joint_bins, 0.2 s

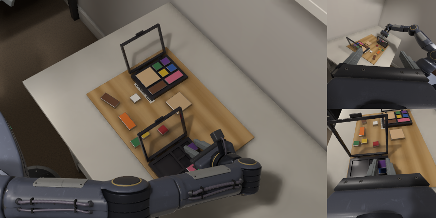R joints 29 72 22 39 7 88 63, 604 -247 57, -11 79 -61, 99 14 0, 25. L joints 31 0 -12 120 57 82 65, 364 252 321, 47 -84 -26, -80 -53 27, 110. Torso joints 518. Base. Camera 259 -639 1110, 27 44 -86, 87 -49 3

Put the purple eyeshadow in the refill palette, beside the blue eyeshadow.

127 126 128 139 129 119 128 49 128 128 128 128 128 128 128 255 128 128 128 128
